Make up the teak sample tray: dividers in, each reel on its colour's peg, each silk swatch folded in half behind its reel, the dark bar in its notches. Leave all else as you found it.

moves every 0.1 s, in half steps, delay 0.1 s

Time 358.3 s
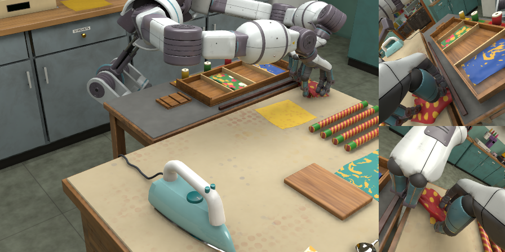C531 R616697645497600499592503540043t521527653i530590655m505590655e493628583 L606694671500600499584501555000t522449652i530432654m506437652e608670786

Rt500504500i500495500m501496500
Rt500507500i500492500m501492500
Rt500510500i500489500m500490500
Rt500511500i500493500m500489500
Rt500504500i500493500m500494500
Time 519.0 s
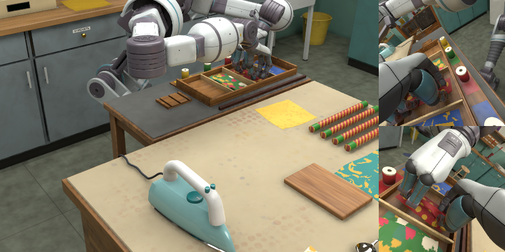C531 R566696677502600501576498565002t523553648i530572651m506578652e466635577 L553695699494600502576503565015t521460653i530425654m506424655e605680814

Rt499497502i500501501m500500501
Rt499494503i500503502m500501501 Lt500502500i500497500m500498500
R501500503t499491503i500506502m500503501 L502500501t500505500i500495500m500495500
R503500503t499484503i500511502m500507501
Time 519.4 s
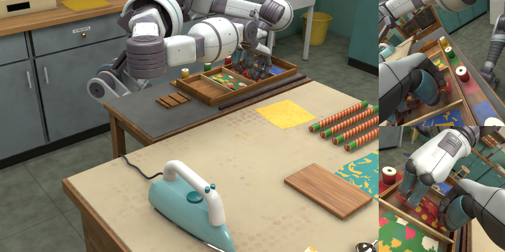C531 R566696677502600501576498565009t522548650i530575653m506579653e466635577 L553695699494600502576503565019t521462653i530422654m506422655e605680814

R505500504t499481503i500513502m500509502 L503500503
R505500504t499484502i500510501m500508501 L503500503
R505500504 L503500503501500498500
R503500503 L504500501
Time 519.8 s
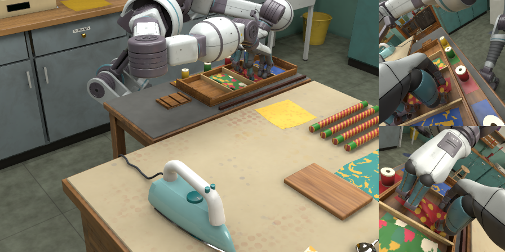C531 R567696678502600501576498565038t521529653i530588655m506588655e468634578 L554695700494600502576503565025t521465653i530420654m506419655e605680815

Rt500497500 L502500501
hold
hold
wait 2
R500498500 L500498500503500499500
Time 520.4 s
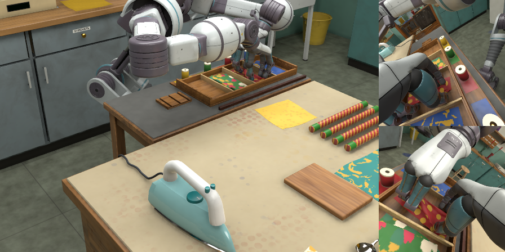C531 R567696678502600501576498565041t521527653i530588654m506588654e468634578 L554695700495600502576502565025t521465653i530420654m506419655e605680815

R500496500503500499500 L498494499504500495500
R500492500503500497500t501500500 L499492497506500494500
R498490499504500495500t500501500 L499490497507502492500
R500490500504500495500 L499490497509502490500
